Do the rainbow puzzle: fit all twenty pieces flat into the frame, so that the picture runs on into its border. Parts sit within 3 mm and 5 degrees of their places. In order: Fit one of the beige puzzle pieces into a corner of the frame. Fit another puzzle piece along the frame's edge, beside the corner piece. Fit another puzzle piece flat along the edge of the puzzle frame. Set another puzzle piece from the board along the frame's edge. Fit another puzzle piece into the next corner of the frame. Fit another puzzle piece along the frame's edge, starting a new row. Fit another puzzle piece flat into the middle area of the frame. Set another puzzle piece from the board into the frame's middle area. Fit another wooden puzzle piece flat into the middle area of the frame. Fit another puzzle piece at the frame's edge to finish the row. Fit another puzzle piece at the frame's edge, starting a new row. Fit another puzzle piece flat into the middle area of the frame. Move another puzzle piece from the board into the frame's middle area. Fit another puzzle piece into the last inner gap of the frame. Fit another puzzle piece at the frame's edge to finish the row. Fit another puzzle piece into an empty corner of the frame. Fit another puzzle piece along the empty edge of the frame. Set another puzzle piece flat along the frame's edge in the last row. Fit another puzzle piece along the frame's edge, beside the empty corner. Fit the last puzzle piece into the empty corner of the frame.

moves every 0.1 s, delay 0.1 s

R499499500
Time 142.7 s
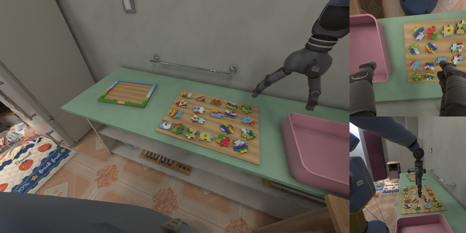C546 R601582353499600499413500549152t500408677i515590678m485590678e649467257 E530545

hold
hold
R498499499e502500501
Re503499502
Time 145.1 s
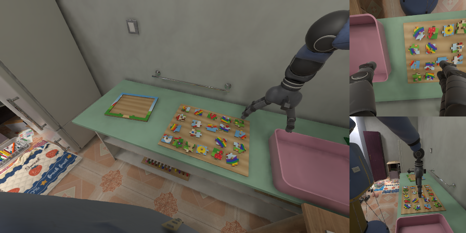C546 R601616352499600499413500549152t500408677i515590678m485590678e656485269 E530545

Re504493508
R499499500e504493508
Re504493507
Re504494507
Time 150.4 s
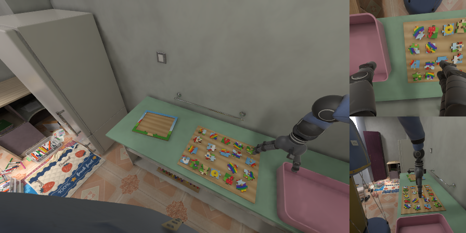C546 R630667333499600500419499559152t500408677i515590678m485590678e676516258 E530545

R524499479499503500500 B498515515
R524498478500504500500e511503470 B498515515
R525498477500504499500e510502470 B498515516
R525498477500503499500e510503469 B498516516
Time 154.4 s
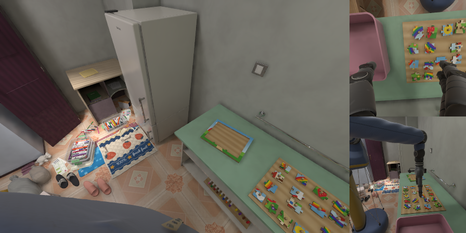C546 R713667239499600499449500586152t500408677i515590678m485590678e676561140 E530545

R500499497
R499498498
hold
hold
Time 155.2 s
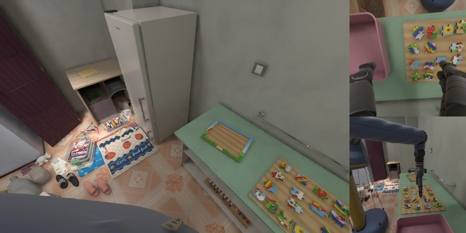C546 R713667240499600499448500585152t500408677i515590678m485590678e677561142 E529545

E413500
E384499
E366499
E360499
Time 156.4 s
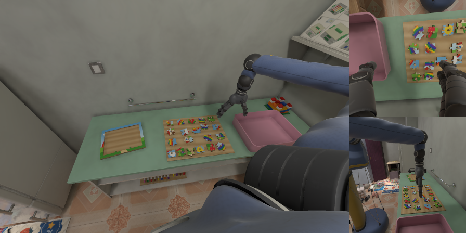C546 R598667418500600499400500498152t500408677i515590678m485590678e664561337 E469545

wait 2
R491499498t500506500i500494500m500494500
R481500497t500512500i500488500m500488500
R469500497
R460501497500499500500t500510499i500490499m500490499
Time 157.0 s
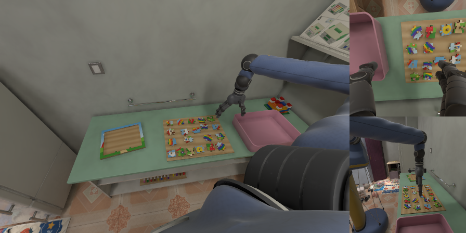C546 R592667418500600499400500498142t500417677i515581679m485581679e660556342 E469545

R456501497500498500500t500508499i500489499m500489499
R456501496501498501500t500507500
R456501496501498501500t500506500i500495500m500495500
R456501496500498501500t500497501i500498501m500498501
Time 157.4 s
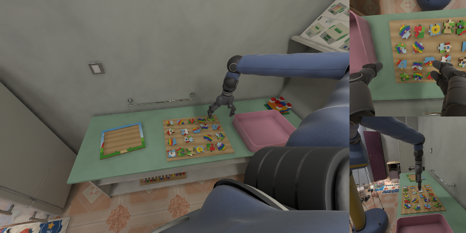C546 R576669417501600499400501496122t500426676i515570678m485570678e653547352 E469545

R456501496500498501500t500504502i500492501m500492501
R456502497500498501500t500502500i500499500m500499500
R457502497500498501500t500502500
R459501496t500508499i500497500m500497500
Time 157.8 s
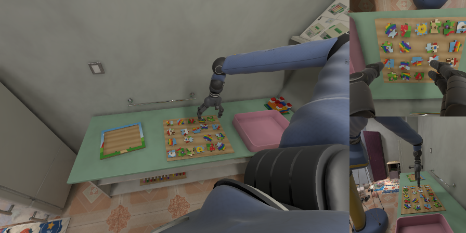C546 R556670415501600499400501493114t500428678i515565679m485565679e640539365 E469545

R466500496t500501499i500502500m500502500
R476499497501499501500e484503512
R487499498e494506505
Re501506500
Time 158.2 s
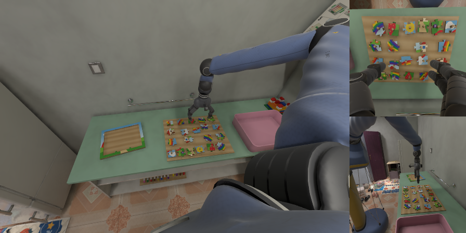C546 R541671414501600500400501491113t500431677i515567678m485567678e629537374 E469545

hold
hold
hold
hold
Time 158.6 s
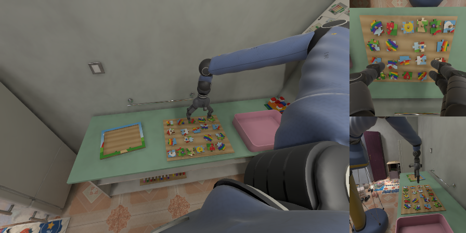C546 R541671414500600500400500491115t500431677i515568678m485568678e629537374 E469545

R499497498
hold
R500497498
hold
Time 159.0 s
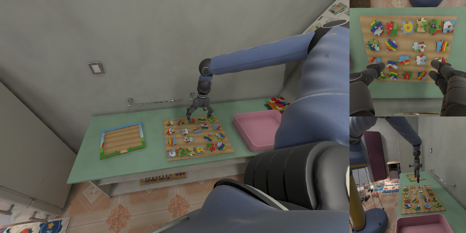C546 R541671414500600500400500491115t500431677i515568678m485568678e629537374 E469545

hold
hold
R498499507t500508500i500493500m500493500e497505503
R496499517t500513500i500489500m500489500e494511506
R495499527i500489500m500489500e490515509
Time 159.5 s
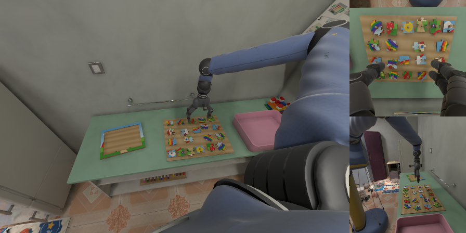C546 R540671416500600500400500491113t500432677i515567678m485567678e629538374 E469545

R495499534i500489500m500489500e486511511
R494499538500501500500t500504500i500490500m500490500
R493498538t500503500i500495500m500495500
R493497537t500505500i500496500m500496500
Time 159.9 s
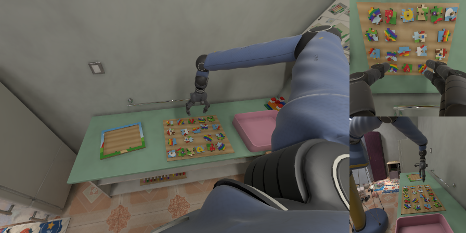C546 R538671433500600499400500492086t500444677i515552678m485552678e620541380 E469545

R493498537t500498500
R493498538t500506500i500491499m500491499e473498515
R494498537t500502500i500499500m500499500e471497515
R495498531t500509500i500495500m500495500
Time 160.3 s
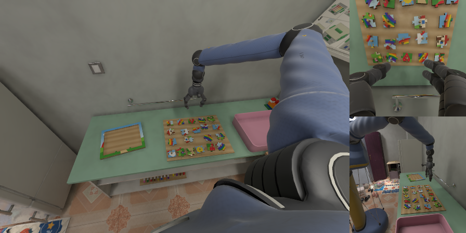C546 R535671450500600499400500492077t500447677i515547678m485547678e608540386 E469545

R496498522t500501500i500503500m500503500
R498498511
Rt500498500
hold
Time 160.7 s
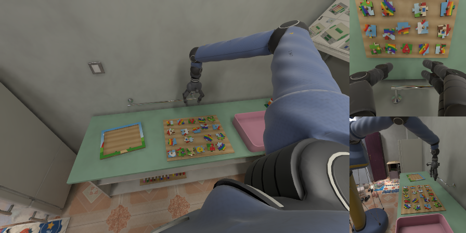C546 R534671458500600499400500492074t500450677i515548678m485548678e604540388 E469545

hold
R503501491t500504500i500496500m500496500
R506504483500499499500t500512500i500488500m500488500
R509506479500494500500t500512500
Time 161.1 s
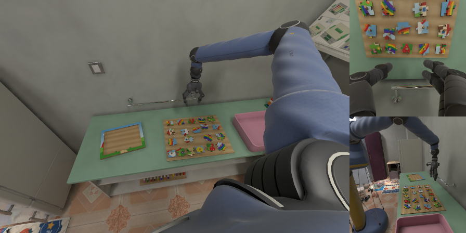C546 R535672456500600499400500492074t500451677i515547678m485547678e607541387 E469545

R509506479500487500500t500512500i500488500m500488500
R509506478500479500500t500512500i500488500m500488500e515510493
R508506478500472500500t500504500i500497500m500497500e517512492
R509507478500469500500t500506498i500496499m500496499e513506493
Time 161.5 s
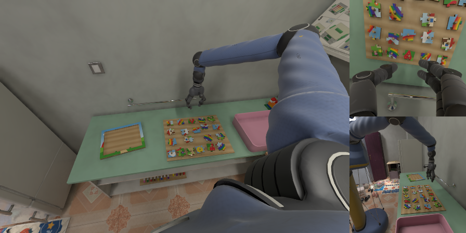C546 R539675447501600500405500467043t500467677i515533678m485533678e615544383 E469545

R509507479500467500500t500503500i500497500m500497500
R508507478500466500500t500505500i500495500m500495500e514508492
R508506478500466500500e516513491
R509506479500466500500t500502500i500498500m500498500
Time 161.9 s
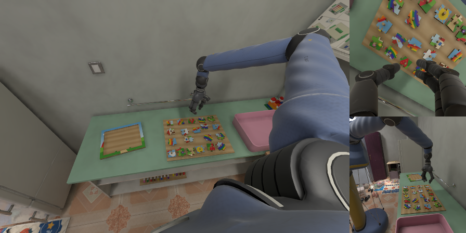C546 R542678440500600500429500430037t500470676i515530678m485530678e620545380 E469545

R509507479500466500500t500509497i500493498m500493498
R509507478500466500500t500502500i500499500m500499500e515512490
R509507478500466499500t500506498i500496499m500496499
R509507478500466499500t500495501i500502501m500502501
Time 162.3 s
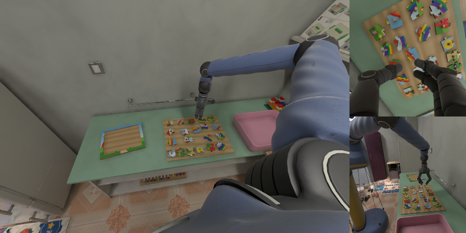C546 R547683429500600500480501402026t500476675i515525677m485525677e629550375 E469545

R508506480500466500500t500496501
R509508479500466500500
R508508478500466500500e515510489
R509507479500466500500
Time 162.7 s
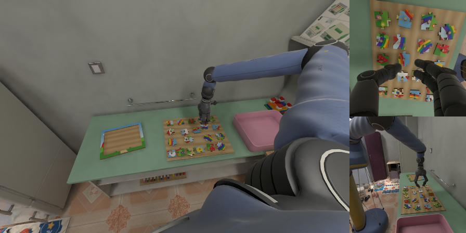C546 R551687421500600501532501405031t500473676i515526678m485526678e635552370 E469545

R509508479500466500500
R508508479500466500500
R509508478500466500500
R508508479500466500500
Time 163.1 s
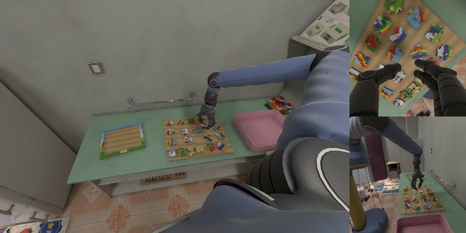C546 R555691412500600501576501434031t500472676i515526678m485526678e640555365 E469545

R509508480500466500500e508500493
R508509480500466500500e508500492
R508509480500466500500
R509510479500466499500
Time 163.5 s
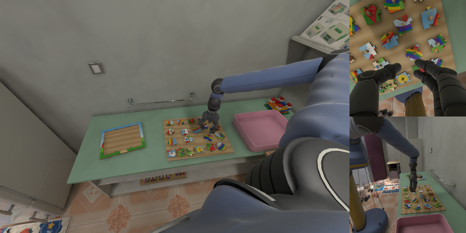C546 R558695405499600501597501475031t500472676i515526678m485526678e643555363 E469545

R508509479500466499500
R508510480500466500500
R508511481500466500500
R508512481500468500500
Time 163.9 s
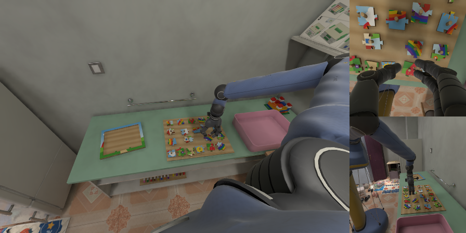C546 R563700395499600500594501533031t500472676i515526678m485526678e648557358 E469545

R507513482500471500500
R506514484500477500500
R506515485500483500500
R503512491500490500500
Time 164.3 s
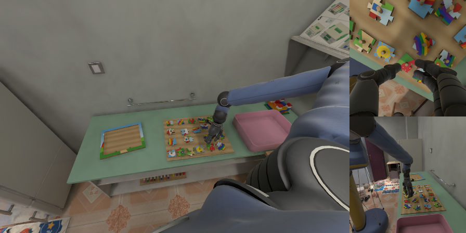C546 R565706389499600500576501565031t500472676i515526678m485526678e649559357 E469545

R502508495500495500500
R500503498500498500500e501505498
Re501505498
hold
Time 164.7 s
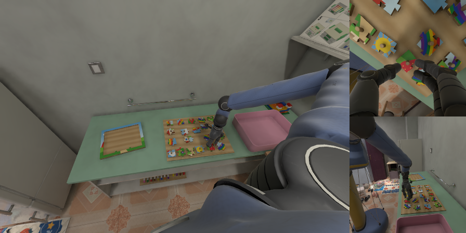C546 R567711386500600500568501573031t500472676i515526678m485526678e649561356 E469545

hold
R500503497t500503500i500497500m500497500
R501509496t500504500i500496500m500496500
R501512497t500504500i500496500m500496500
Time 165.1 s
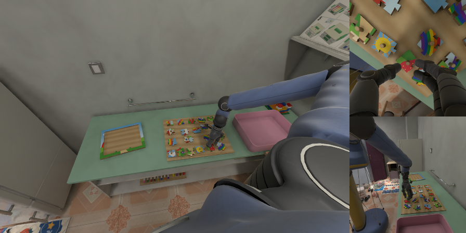C546 R567712386500600499568501573029t500473676i515525678m485525678e649562357 E469545

R501511498t500504500i500496500m500496500
R500507498t500504500i500496500m500496500
R499503498t500504500i500496500m500496500
R499500499t500504500i500496500m500496500
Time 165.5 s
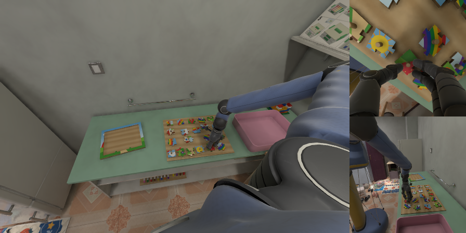C546 R567717385500600499569501573020t500479676i515521678m485521678e648563358 E469545

Rt500504500i500496500m500496500
Rt500504500i500496500m500496500
Rt500504500i500496500m500496500
Rt500504500i500496500m500496500
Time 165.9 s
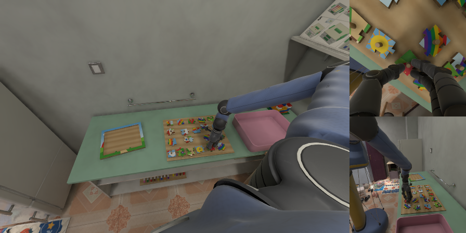C546 R567717386500600499569501573012t500483676i515517678m485517678e648563358 E469545

Rt500504500i500496500m500496500
Rt500504500i500496500m500496500
Rt500499500i500501500m500496500
Ri500501500m500496500
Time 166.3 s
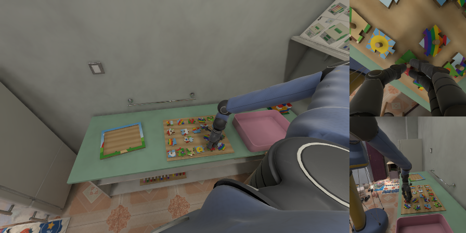C546 R567717386500600500569501573004t500487677i515514678m485512678e648563358 E469545

Rm500496500
Rt500504499i500497499m500499499
Rt500508498i500494498m500498499
R500497499t500503500i500496500m500498500
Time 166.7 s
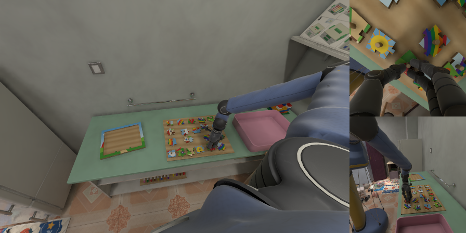C546 R567717386500600500569501573002t500486676i515514678m485508677e648563358 E469545

R499490499i500497499m500499500
R496482499500501500500t500503498i500494498m500497499
R484477500500507500500t500507496i500492496m500494497
R469478502500514500500m500495498
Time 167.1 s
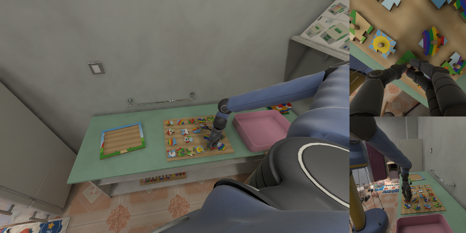C546 R566712386499600500570501571000t500488676i515513678m485506677e648562358 E469545

R454485503500522500500t500508497i500491497m500495499e470498530
R445493505500528500500
R441498505500532500500
R441499504499535500500
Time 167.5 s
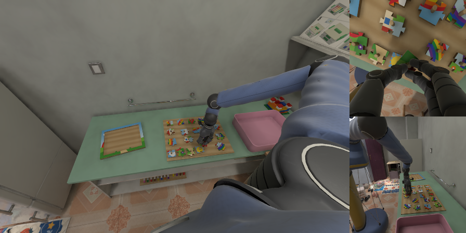C546 R545708388499600500591501542000t500489676i515514678m485502676e632563373 E469545

R442498504500536500500e451507534
R442498504500536501500e452506530
R442498503500536501500e452507527
R442498504500536500500
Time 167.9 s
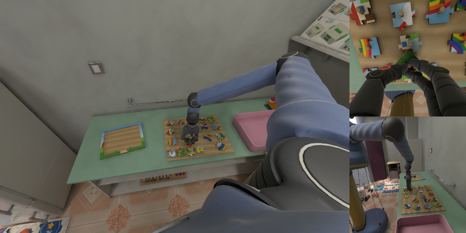C546 R523708389499600500600501495000t500489676i515513678m485502676e615565383 E469545

R441498504501536500500
R441498504501535501500i500490496
R442498504500535501500
R442498504500536501500e449510514
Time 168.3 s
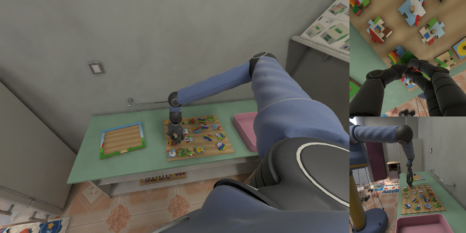C546 R494707392499600500579501439000t500489676i515513678m485502676e586571395 E469545

R442498504500536500500
R442498505501536500500
R442498504501536500500
R442498504500535501500
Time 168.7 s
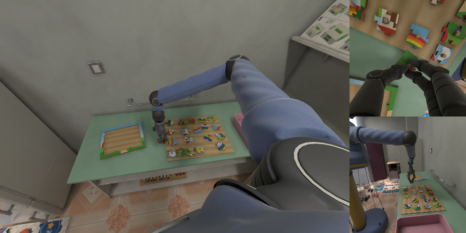C546 R472708394500600500541500409000t500489676i515513678m485502676e568574399 E469545

R442498504500535501500
R444498504501535500500e448513499
R447498503501533500500e450510498
R452498503501530501500
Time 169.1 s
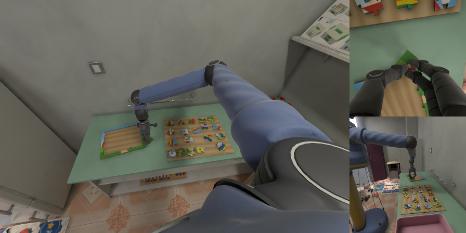C546 R446708396501600500488500401000t500489676i515513678m485502676e545581399 E469545

R462500502501525501500
R471501502500518501500
R484504500500511500500
R494504499501505500500
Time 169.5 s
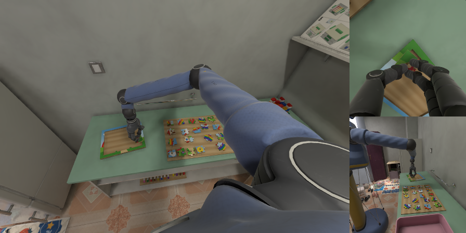C546 R428708398500600500450500413000t500489676i515513678m485502676e528585397 E469545

R498502499501502501500
hold
hold
hold
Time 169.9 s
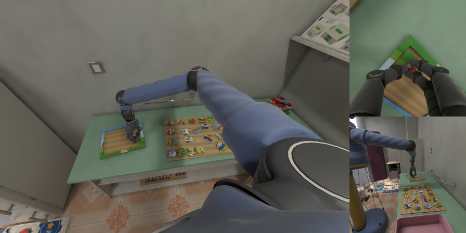C546 R427710398500600500448500415000t500489676i515513678m485502676e528586397 E469545

hold
R501505496500503500500
R501511494500505499500
R501513494500504499500
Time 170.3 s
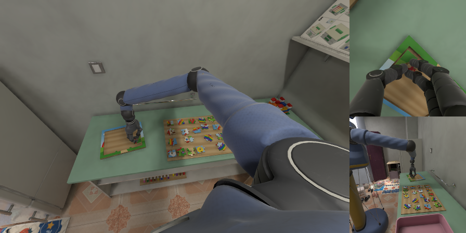C546 R428711397500600500445500416000t500489676i515513678m485502676e528587396 E469545

R501512496500502500500
R501509497
R501504498
R501502498
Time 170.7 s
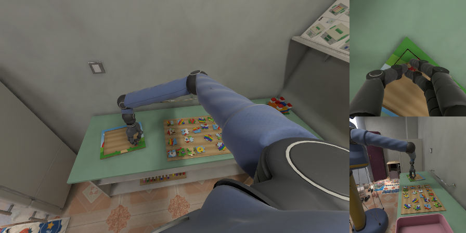C546 R428717396501600500443500418000t500489676i515513678m485502676e528591395 E469545

R501503498
R500503499
R500503499
hold
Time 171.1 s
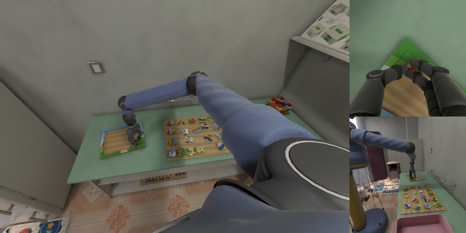C546 R428718396500600500443500418000t500489676i515513678m485502676e528592395 E469545

hold
Rt500505498i500492497
Rt500502499i500497499m500499499
Rt500499500i500501500m500501500
Rt500498500i500502500m500503500
Rt500497500i500504500m500504500
Rt500496500i500505500m500505500
Rt500486500i500514500m500518501
